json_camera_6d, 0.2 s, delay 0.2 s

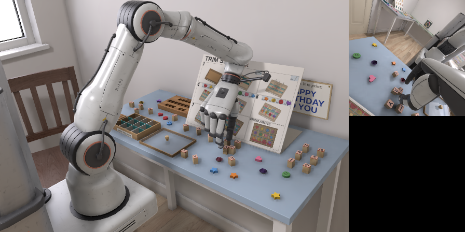R 175 82 1111, 7 90 43, -59 38 -71, 21, tips 21 37 177, 22 96 178, 9 62 105, -14 57 94, -30 55 85. Base. Camera 623, -8 -90 -43
{"arm": {"position": [0.175, 0.082, 1.111], "rotation": [0.804, 0.206, -0.558, -0.591, 0.382, -0.710], "gripper": 0.021, "thumb": [0.021, 0.037, 0.177], "index": [0.022, 0.096, 0.178], "middle": [0.009, 0.062, 0.105], "ring": [-0.014, 0.057, 0.094], "little": [-0.030, 0.055, 0.085]}, "base": [0.000, 0.000, 0.000]}

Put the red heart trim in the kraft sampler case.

{"arm": {"position": [0.176, 0.084, 1.112], "rotation": [0.799, 0.208, -0.564, -0.597, 0.382, -0.705], "gripper": 0.022, "thumb": [0.021, 0.037, 0.177], "index": [0.022, 0.096, 0.178], "middle": [0.009, 0.062, 0.106], "ring": [-0.014, 0.057, 0.094], "little": [-0.030, 0.055, 0.085]}, "base": [0.000, 0.000, 0.000]}
